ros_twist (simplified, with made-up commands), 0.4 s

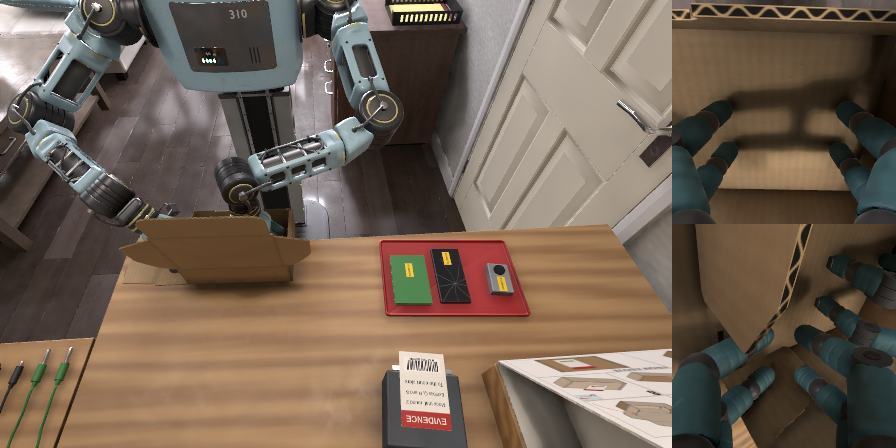R 483 -84 836, 26 62 -74, -15 78 60, 14, tips 19 -15 131, 19 15 131, -19 16 132, -19 -16 131. L 445 29 817, 0 0 -100, 2 100 0, 76, tips 19 46 131, 19 -46 131, -19 -46 131, -19 46 131. Base. Camera 893 174 1478, -61 5 -79, 8 100 0

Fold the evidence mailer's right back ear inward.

right_twist: {linear: {x: -0.022, y: -0.059, z: -0.003}, angular: {x: 0.02, y: 0.20, z: 0.00}}
right_gripper: {position: 0.014}
right_thumb: {thumb_x: 0.000, thumb_y: 0.000, thumb_z: 0.000}
right_index: {index_x: 0.000, index_y: 0.000, index_z: 0.000}
right_middle: {middle_x: 0.000, middle_y: 0.000, middle_z: 0.000}
right_ring: {ring_x: 0.000, ring_y: 0.000, ring_z: 0.000}
left_twist: {linear: {x: 0.000, y: 0.000, z: 0.000}, angular: {x: 0.00, y: 0.00, z: 0.00}}
left_gripper: {position: 0.074}
left_thumb: {thumb_x: 0.000, thumb_y: 0.000, thumb_z: 0.000}
left_index: {index_x: 0.000, index_y: 0.000, index_z: 0.000}
left_middle: {middle_x: 0.000, middle_y: 0.001, middle_z: -0.003}
left_ring: {ring_x: 0.000, ring_y: 0.000, ring_z: 0.000}
cmd_vel: {linear: {x: 0.000, y: 0.000}, angular: {z: 0.000}}
